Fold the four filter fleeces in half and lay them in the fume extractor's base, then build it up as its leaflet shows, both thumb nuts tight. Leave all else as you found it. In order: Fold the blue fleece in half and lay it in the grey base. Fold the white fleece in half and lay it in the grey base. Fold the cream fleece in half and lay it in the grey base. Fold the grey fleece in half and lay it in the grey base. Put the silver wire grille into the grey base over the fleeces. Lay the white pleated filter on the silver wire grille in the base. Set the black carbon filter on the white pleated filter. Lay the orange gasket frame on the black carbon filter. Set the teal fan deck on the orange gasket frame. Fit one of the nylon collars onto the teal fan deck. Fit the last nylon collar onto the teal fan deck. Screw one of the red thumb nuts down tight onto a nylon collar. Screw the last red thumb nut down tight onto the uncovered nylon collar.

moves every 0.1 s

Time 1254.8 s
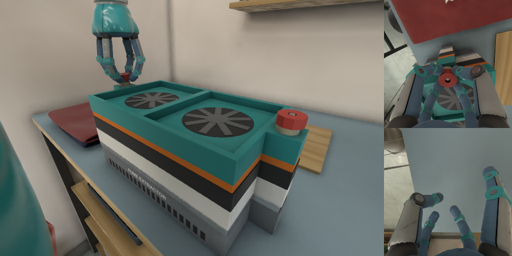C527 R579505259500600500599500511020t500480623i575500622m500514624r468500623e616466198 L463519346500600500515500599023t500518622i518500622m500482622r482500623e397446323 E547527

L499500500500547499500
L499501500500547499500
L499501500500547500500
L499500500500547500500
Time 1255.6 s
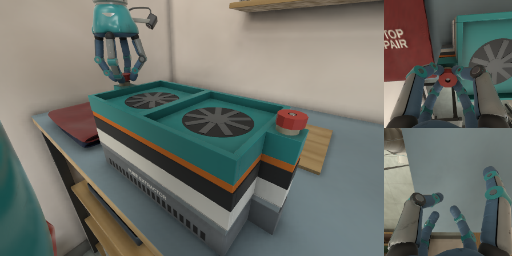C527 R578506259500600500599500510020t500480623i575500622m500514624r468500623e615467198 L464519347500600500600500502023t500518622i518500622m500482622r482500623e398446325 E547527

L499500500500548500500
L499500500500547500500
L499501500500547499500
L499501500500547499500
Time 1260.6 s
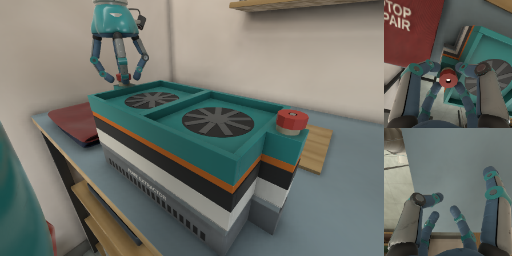C527 R579505259500600500599500511020t500480623i575500622m500514624r468500623e616466198 L463519346500600500591500541038t500526623i526500623m500474623r474500623e398444322 E547527

L500498499500449500500
L500499500500449500500
L499499500500449500500
L499499500500450500500
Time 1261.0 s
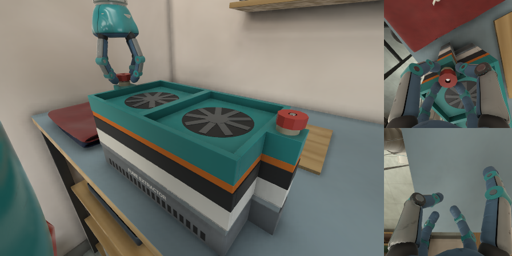C527 R579505259500600500599500511020t500480623i575500622m500514624r468500623e616466198 L463519346500600500529500596038t500526623i526500623m500474623r474500623e398444322 E547527

L500499499500450501500
L500499499499449501500
L499499500499449500500e499503501
L499498500500449500500
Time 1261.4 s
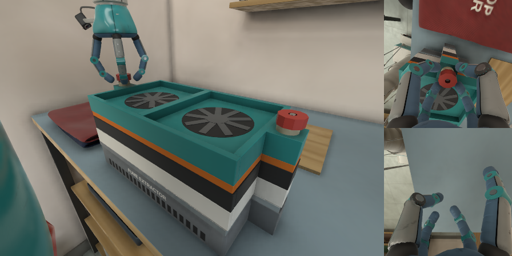C527 R579505259500600500599500511020t500480623i575500622m500514624r468500623e616466198 L463519346500600500456500590038t500526623i526500623m500474623r474500623e398444322 E547527

L500498499500449500500
L500499499500449501500
L500499499500451501500
L499499500500461500500
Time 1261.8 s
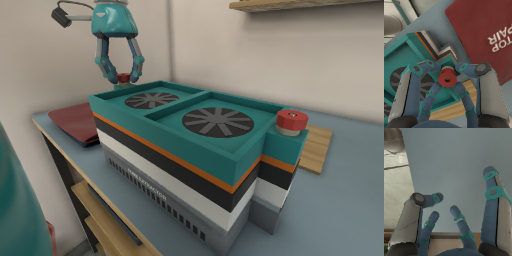C527 R579506259500600500599500511020t500480623i575500622m500514624r468500623e616466198 L463519346500600500410500544038t500526623i526500623m500474623r474500623e398445323 E547527

L499499500500472500500
L500498499500485500500
L500499499
hold
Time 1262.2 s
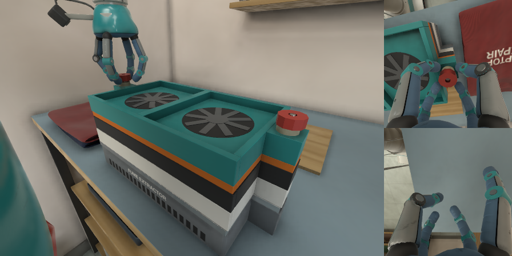C527 R579506259500600500599500511020t500480623i575500622m500514624r468500623e616466198 L463519346500600500401500511038t500526623i526500623m500474623r474500623e398445323 E547527

hold
Lt500496500i496500500m500504500r504500500
hold
Li496500500
Lt500496500i496500500m500504500r504500500
Li496500500r504500500
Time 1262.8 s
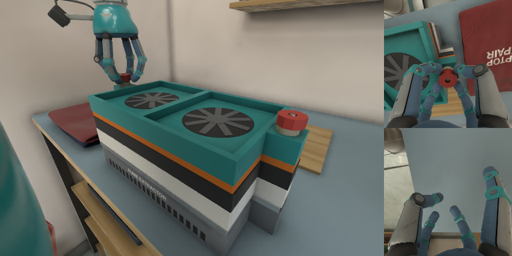C527 R579506259500600500599500511020t500480623i575500622m500514624r468500623e616466198 L463519346500600500401500511030t500521623i522500623m500478623r478500623e398445323 E547527

Lt500496500i496500500m500504500r504500500
Lt500496500i495500500m500504500r504500500
Lt500499500i498500500m500501500r501500500
Lt500496498i492500497m500507497r507500497
Lt500492496i486500493m500513494r514500494
Lt500489494i483500491m500516492r516500491
